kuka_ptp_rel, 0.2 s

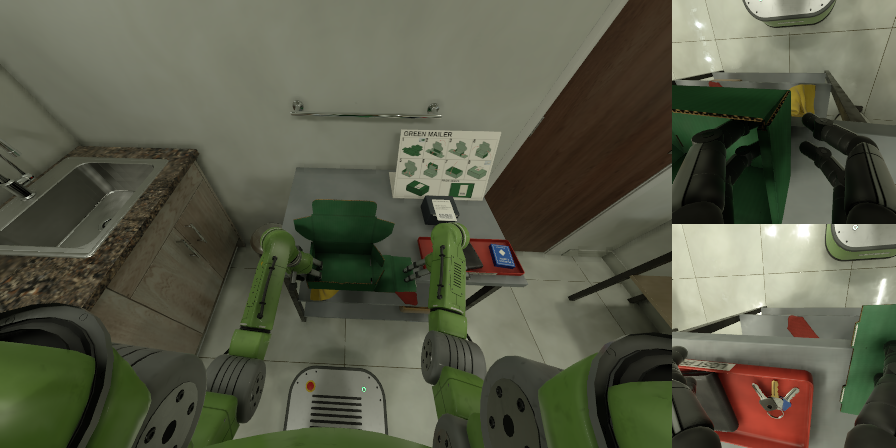R joints 14 -16 58 56 29 -116 -66, 472 -339 815, 1 -18 -98, -1 98 -18, 126, tips 18 -100 128, 18 103 128, -18 102 128, -18 -103 128. L joints -4 -32 65 67 49 -112 -50, 451 115 831, 13 -23 -96, 5 97 -23, 37, tips 18 27 147, 18 -27 147, -18 -27 147, -18 27 147. Torso joints 733. Base. Camera 106 4 1573, 61 3 -79, 5 -100 0

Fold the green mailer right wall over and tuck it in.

L: PTP_REL {A1 -2.82, A2 -0.91, A3 4.18, A4 0.38, A5 -1.92, A6 -4.35, A7 6.87}
L: GRIP(37.7)
